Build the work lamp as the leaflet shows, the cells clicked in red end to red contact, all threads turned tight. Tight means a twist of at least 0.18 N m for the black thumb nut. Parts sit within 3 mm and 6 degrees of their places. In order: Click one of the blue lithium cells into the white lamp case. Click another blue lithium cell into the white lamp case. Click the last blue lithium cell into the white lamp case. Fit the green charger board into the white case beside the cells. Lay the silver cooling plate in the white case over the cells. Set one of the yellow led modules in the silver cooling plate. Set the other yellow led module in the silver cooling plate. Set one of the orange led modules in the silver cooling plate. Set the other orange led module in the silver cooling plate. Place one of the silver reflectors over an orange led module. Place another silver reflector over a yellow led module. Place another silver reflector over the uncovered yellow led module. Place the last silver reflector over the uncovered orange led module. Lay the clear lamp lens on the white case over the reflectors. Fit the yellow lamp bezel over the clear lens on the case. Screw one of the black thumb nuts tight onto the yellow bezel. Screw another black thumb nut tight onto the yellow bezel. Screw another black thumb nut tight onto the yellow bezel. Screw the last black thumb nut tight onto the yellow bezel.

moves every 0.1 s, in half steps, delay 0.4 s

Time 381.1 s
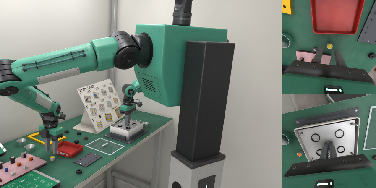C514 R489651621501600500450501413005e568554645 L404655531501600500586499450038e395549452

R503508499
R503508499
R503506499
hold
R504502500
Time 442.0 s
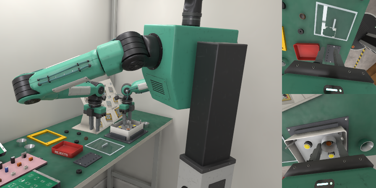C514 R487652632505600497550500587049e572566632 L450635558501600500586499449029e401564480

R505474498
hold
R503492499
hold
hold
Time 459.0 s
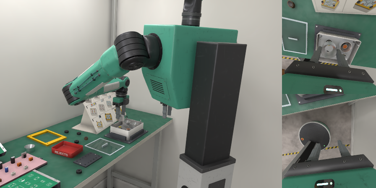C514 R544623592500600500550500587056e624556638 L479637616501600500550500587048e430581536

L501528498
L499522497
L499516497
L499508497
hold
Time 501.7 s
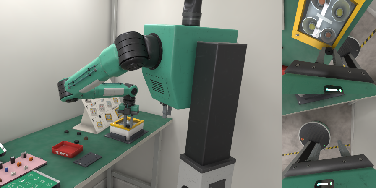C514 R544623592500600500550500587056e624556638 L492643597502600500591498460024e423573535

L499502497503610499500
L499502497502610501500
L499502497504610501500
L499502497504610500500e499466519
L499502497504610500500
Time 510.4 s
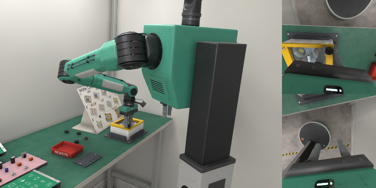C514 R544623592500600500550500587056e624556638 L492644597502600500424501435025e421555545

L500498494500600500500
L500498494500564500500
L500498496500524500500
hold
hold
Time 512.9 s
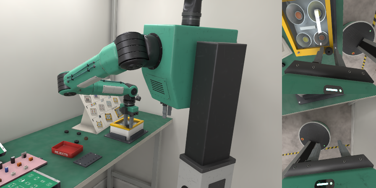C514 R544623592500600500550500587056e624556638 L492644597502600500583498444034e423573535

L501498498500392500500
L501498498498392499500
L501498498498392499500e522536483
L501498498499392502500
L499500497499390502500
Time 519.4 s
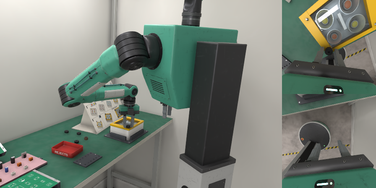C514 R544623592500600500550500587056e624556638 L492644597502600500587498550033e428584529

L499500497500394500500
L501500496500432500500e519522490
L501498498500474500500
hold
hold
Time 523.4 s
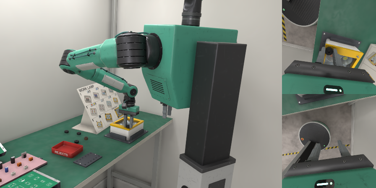C514 R544623592500600500550500587056e624556638 L492644597502600500410502543024e422547550

L501498498500394500500
L501498498498394499500
L501498498498392499500
L499500497500392500500e501528485
L499500497500392500500
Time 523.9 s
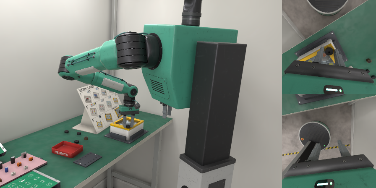C514 R544623592500600500550500587056e624556638 L492644597502600500414502449033e421555545

L499498497498392499500
L501498498498394499500
L501498498497394501500
L501500498499400502500e507528488
L501498498500436500500
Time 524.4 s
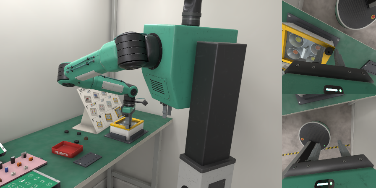C514 R544623592500600500550500587056e624556638 L492644597502600500495500400033e421564540

L501498498500476500500
hold
hold
L501498498500542500467
L501498498503582499500
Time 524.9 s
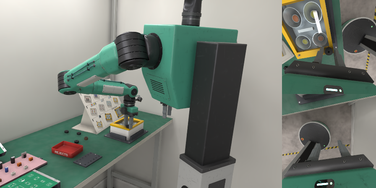C514 R544623592500600500550500587056e624556638 L492644597502600500566498425033e422569537

L499498497503600499500
L501498496502600501500e497466520
L501498496502602501500
L501498496503602499500
L501498498503602499500
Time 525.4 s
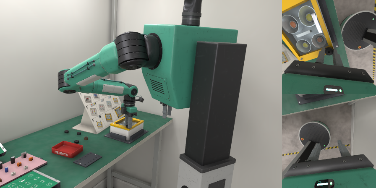C514 R544623592500600500550500587056e624556638 L492644597502600500534499406024e422566539

L501498498503600499500
L501498498503600499500e500466517
L501498498504602500500
L501498498504602500500
L501498498503602499500
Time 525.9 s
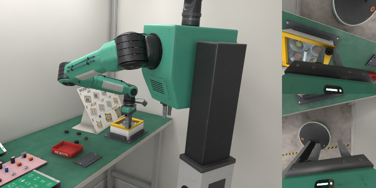C514 R544623592500600500550500587056e624556638 L492644597502600499445500416024e421558544

L501498498503600499500
L501498498503602499500
L501498498503602499500e505472515
L501498498503594499500
L501498498501560498500
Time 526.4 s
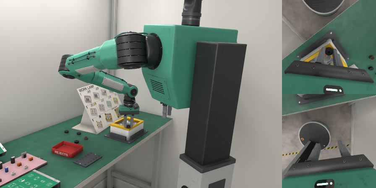C514 R544623592500600500550500587056e624556638 L492644597501600499400501493024e422550548

hold
hold
hold
L501498498500458500510
L501498498500414500500
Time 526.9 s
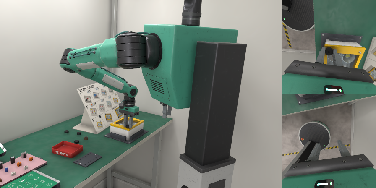C514 R544623592500600500550500587056e624556638 L492645597502600499421502561024e423545551

L501498498499396497500
L500500496499396497500
L499498497500394500500e498524489
L499498497497394501500
L501498498498394499500
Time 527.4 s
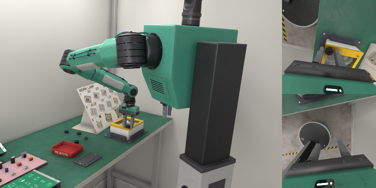C514 R544623592500600500550500587056e624556638 L492644597502600500404502527034e422549548

L501500498498394499500
L501498498500396500500
L499498497499396502500e501526487
L500500496498396499500
L501498498498394499500
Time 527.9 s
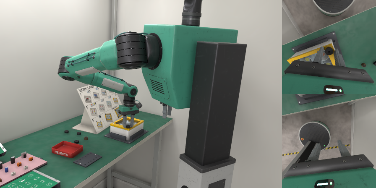C514 R544623592500600500550500587056e624556638 L492644597503600500423502436034e421557544

L501500498498394499500
L501498498499396502500e505528487
L501498498499396502500
L501498498498402499500
L499500497500438500500
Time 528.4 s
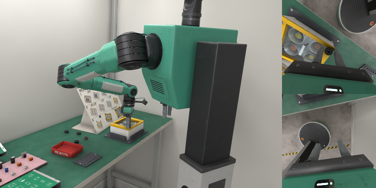C514 R544623592500600500550500587056e624556638 L492644597503600500508499400034e421565539

L499498497500476500500
L501498498
hold
hold
hold
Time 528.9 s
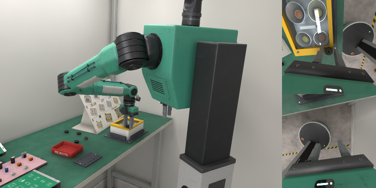C514 R544623592500600500550500587056e624556638 L492644597502600500574498433034e422571536

L501498498502544501466
L501498498502588501500e495466519
L501498496502608501500
L501498498502608501500
L501498496502608501500
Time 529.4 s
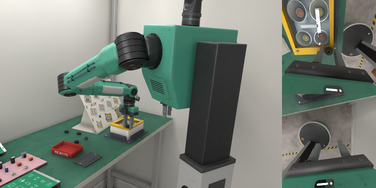C514 R544623592500600500550500587056e624556638 L492644597502600500566498425025e422570537

L501498496503608499500
L501498496503608499500e499466519
L501498496503604499500
L501498496503590499500
L501498496503578499500
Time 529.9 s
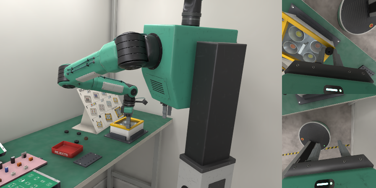C514 R544623592500600500550500587056e624556638 L492644597502600499474500403025e421561542

L501498496503570499500
L501498496503568499500
L501498496503568499500e501480509
L501498496503566499500
L501498496501550498500
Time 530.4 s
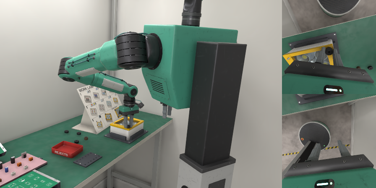C514 R544623592500600500550500587056e624556638 L492644597502600499416501445025e421555545

L501498498500484500500
hold
hold
hold
R501498498
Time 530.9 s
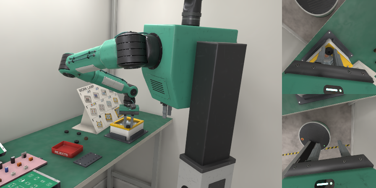C514 R544623592500600500550500587056e624556638 L492644597501600499401501485025e422551547

L501498498500504500500
L501498498500520500500
L501498498500530500500
L501498498500522500500
hold
hold
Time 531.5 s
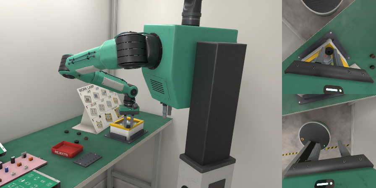C514 R544623592500600500550500587056e624556638 L492644597501600499402501480025e422552547

L501498498500502500510
L501498498500502500509
hold
hold
hold
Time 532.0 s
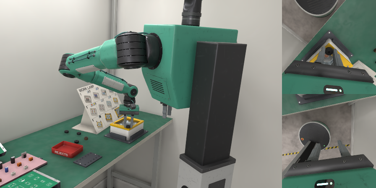C514 R544623592500600500550500587056e624556638 L492644597501600499400501492025e422551548

L497482497
L495460496
L473450492500486500500
L444452483500470500508e457464462
L422466479500454500500
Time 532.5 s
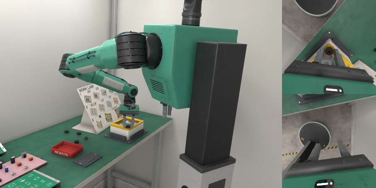C514 R544623592500600500550500587056e624556638 L492643597501600499400501493034e422550548

L417486476500444500500
L417498476500438500500
L418504479500438500500
L420508480500438500500
L420512480500438500500
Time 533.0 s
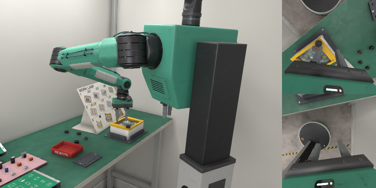C514 R544623592500600500550500587056e624556638 L480634594501600499405501469042e414544540

L421518478500440500500
L422522479499440502500e481504454
L426528480499438502500
L428534481500438500500
L430538482500440500500
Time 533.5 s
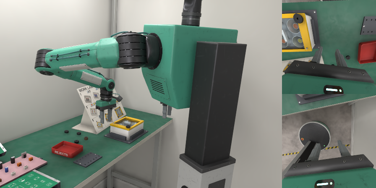C514 R544623592500600500550500587056e624556638 L456637588502600500441501419042e403545520

L428540481500438500500
L428542481500440500500
L428542481500446500500
L437536484501460503500e498512482
L448530484501478503500e499506491
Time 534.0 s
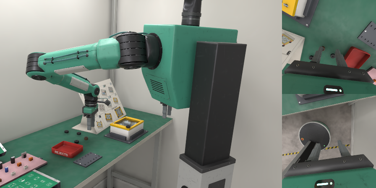C514 R544623592500600500550500587056e624556638 L437646584502600500495500400042e400549509

L469516492500492500500
L489504496
hold
L503498499
hold
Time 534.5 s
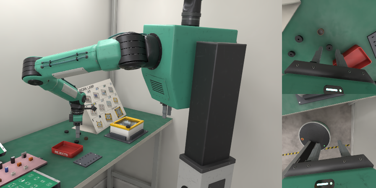C514 R544623592500600500550500587056e624556638 L422655580502600500525500403042e399552503

L503510497501500503500
L506528496501498503500
L504538495
L503538497
L501526496
L501510498
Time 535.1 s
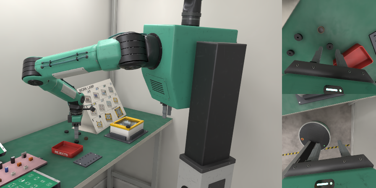C514 R544623592500600500550500587056e624556638 L422657580501600500525500403042e399553504

hold
L503496499500500500460
L503498499500500500460
L501498498500500500471
hold
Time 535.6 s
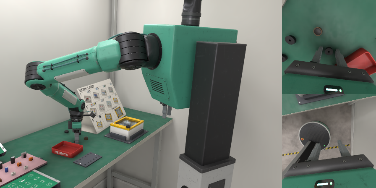C514 R544623592500600500550500587056e624556638 L422664580501600500526500403042e401557505

hold
hold
L506478502
L514458508500496500500
L534452522500478500500
L555458534500460500500
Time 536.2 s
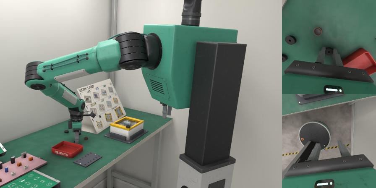C514 R544623592500600500550500587056e624556638 L422664580501600500526500403024e401557505

L564464540500446500500e513502544
L560468538500440500500e515502544
L557470535500438500500
L556470532500440500500
L558470533500440500500
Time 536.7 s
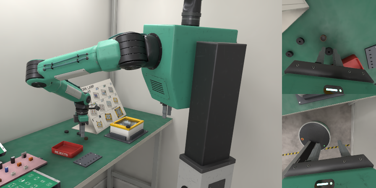C514 R544623592500600500550500587056e624556638 L432654586501600500550500413024e401555509

L555470534500438500500
L557470537500438500500
L555472534500440500500e523506545
L558472533500438500500
L555470534500438500500
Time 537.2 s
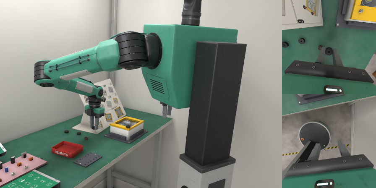C514 R544623592500600500550500587056e624556638 L446646596500600500588500453024e406557519

L557468535500440500500
L555470534502446501500
L549474530502462501500
L541478522500480500500
L524486511501492498500
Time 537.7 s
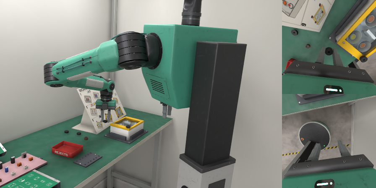C514 R544623592500600500550500587056e624556638 L461639605500600499600500507024e412559530

hold
hold
L499498497500500500500
L501498498
L501508498e503498508
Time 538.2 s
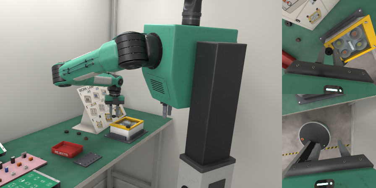C514 R544623592500600500550500587056e624556638 L469635611501600500597500526024e416560536

L501522496
L501532496
L501532496
L501528496
L499522497
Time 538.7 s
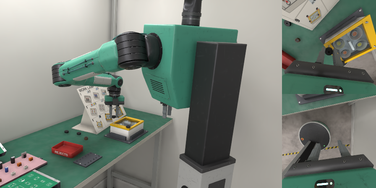C514 R544623592500600500550500587056e624556638 L469637611501600499597500526024e417560536

L498514499
hold
hold
hold
L501502498499542502500
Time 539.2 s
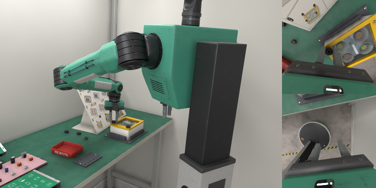C514 R544623592500600500550500587056e624556638 L470644610501600499597499526024e418564536

L501502498499584502500
L501502498500602500500e499476515
L501502498500606500500
L501502498499606502500
L501502498500606500500
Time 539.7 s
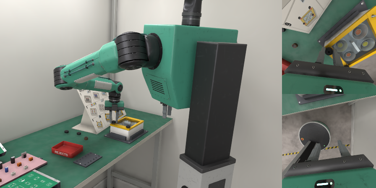C514 R544623592500600500550500587056e624556638 L470644610501600499600499498024e418563537

L501502498500606500500e501480513
L501504498500606500500
L501504498500606500500
L501502498500606500500e502480511
L501504496500606500500
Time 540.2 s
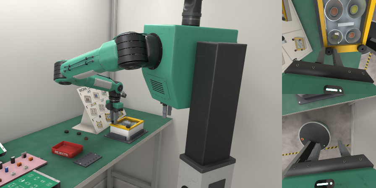C514 R544623592500600500550500587056e624556638 L470644610500600499556499417024e417557540

L501504496499604502500
L501504496499606502500
L501504496498606499500
L500504496498606499500e504484512
L500504496497606501500
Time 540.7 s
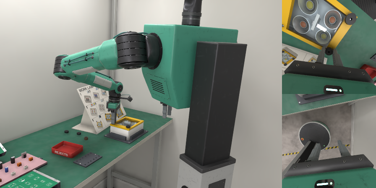C514 R544623592500600500550500587056e624556638 L470644610500600500465500406024e417552542

L499504497499606502500
L499504497500606500500
L499502497500606500500e505486510
L499502497499600502500
L499502497499564502500
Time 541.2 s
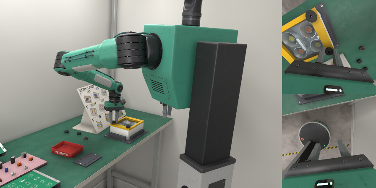C514 R544623592500600500550500587056e624556638 L470644610500600500403500474024e417548544

hold
hold
hold
L501498498500500500500
hold
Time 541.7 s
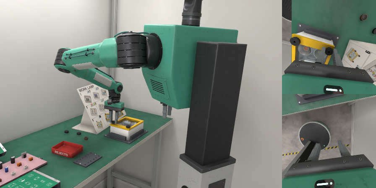C514 R544623592500600500550500587056e624556638 L469644610500600500408500539024e418545545

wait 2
L499500497500456500510
L501502498500412500500
L501502498500392500500e504518500
L501500496500390500500
L501498498500390500500
L499498497500390500500e500518494
L499498497502390501500
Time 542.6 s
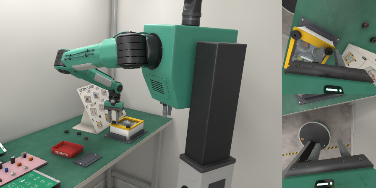C514 R544623592500600500550500587056e624556638 L470644610500600499400500500034e418548544

L501498498502388501500
L501500498500388500500e503518497
L501500498500390500500
L503498499500390500500
L501498498500390500500
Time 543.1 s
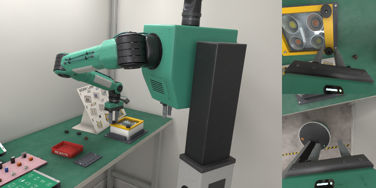C514 R544623592500600500550500587056e624556638 L470644610500600500447500415034e417552542

L499498497499390502500e504518495
L499498497501390503500
L501498498502388501500
L501500496502390501500e504522491
L501498496500390500500
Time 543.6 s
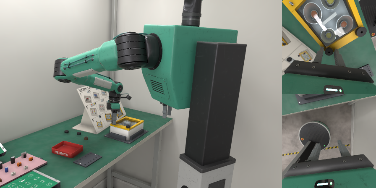C514 R544623592500600500550500587056e624556638 L470644610501600499535499406034e417556540

L501498498500390500500
L499498497500388500500e505522491
L501498498502390501500
L501498498502390501500
L501500496502390501500e507526492
